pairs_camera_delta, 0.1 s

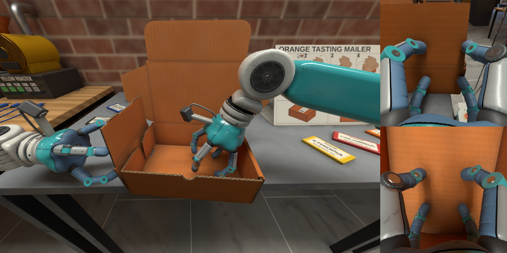R 39 84 312, -34 78 53, 68 -19 71, 66, tips 0 -39 123, 38 0 123, 0 41 123, -38 0 123. L -145 50 247, 100 4 -1, 0 -20 -98, 65, tips 0 40 123, 39 0 123, 0 -38 123, -39 0 123. Base. Head 0 33. Camera 1045, 0 -84 -54

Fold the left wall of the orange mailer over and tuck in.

R: position x=+1 y=+9 z=+3 rotation rx=-0.7 ry=-0.2 rz=+0.2 grip=-2 thumb thumb_x=+0 thumb_y=+0 thumb_z=+0 index index_x=+0 index_y=+0 index_z=+0 middle middle_x=+0 middle_y=-2 middle_z=+1 ring ring_x=-19 ring_y=+0 ring_z=+0 | L: position x=+13 y=-6 z=+7 rotation rx=+0.5 ry=-4.6 rz=+10.7 grip=-14 thumb thumb_x=+0 thumb_y=-5 thumb_z=-1 index index_x=+0 index_y=+0 index_z=+0 middle middle_x=+0 middle_y=+0 middle_z=+0 ring ring_x=+1 ring_y=+0 ring_z=+0 | base forward=+0 left=+0 turn_left=+0.0 | head pan=-0.1 tilt=+0.0
